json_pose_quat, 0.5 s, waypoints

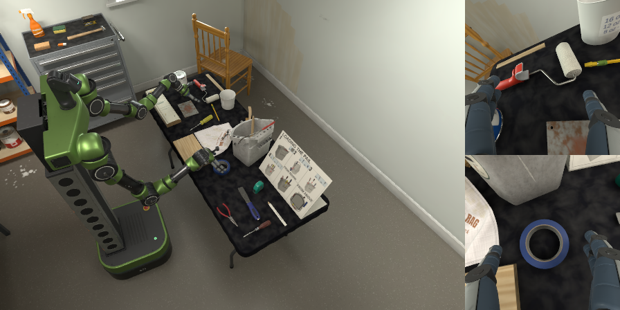R 669 -97 74, 57 0 -82, 0 -100 0, 126, tips 0 -75 146, 12 74 147, -12 74 147. L 754 575 92, 76 28 -59, -3 -89 -46, 126, tips 0 75 145, 12 -74 147, -12 -74 147. Base. Camera 279 -1226 1565, 25 59 -77, 92 -40 -1
{"right": {"position": [0.669, -0.097, 0.074], "rotation": [0.000, 0.955, 0.002, 0.297], "gripper": 0.126, "thumb": [0.000, -0.075, 0.146], "index": [0.012, 0.074, 0.147], "middle": [-0.012, 0.074, 0.147]}, "left": {"position": [0.754, 0.575, 0.092], "rotation": [0.208, -0.885, 0.114, -0.400], "gripper": 0.126, "thumb": [0.000, 0.075, 0.145], "index": [0.012, -0.074, 0.147], "middle": [-0.012, -0.074, 0.147]}, "base": [0.000, 0.000, 0.000]}

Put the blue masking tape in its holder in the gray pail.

{"right": {"position": [0.682, -0.099, 0.022], "rotation": [0.003, 0.954, 0.004, 0.300]}}
